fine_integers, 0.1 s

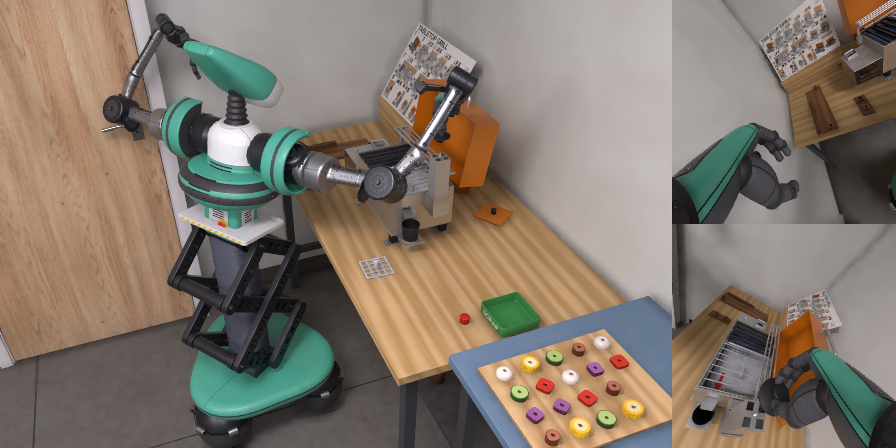R 326 -539 416, 1 6 -100, 78 62 4, 19, tips 15 30 124, 24 63 126, 6 64 125, -10 43 56, -22 42 51. L 305 367 402, 0 0 -100, -94 34 0, 35, tips 15 -22 124, 24 -72 126, 6 -72 125, -10 -41 66, -22 -39 60. Base. Camera -1174 -1253 1265, 66 48 -58, 57 -82 -4
32621,-53881,41600,-13535,-28164,-847,1865,1490,2963,12415,2359,6278,12565,564,6379,12516,-996,4317,5572,-2183,4190,5063,30519,36695,40199,18059,-25654,31,3530,1527,-2155,12434,2375,-7187,12569,631,-7183,12537,-1016,-4062,6630,-2156,-3868,5952,0,0,0

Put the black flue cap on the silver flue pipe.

32131,-54629,41456,-13432,-28222,-721,370,1688,5019,11783,2223,5261,12247,560,5434,12125,-1009,4342,5561,-2127,4149,5093,30563,36708,40183,18058,-25655,28,3542,1536,-2092,12442,2373,-7199,12570,627,-7188,12535,-1023,-4066,6576,-2130,-3866,5958,17,-15,-1
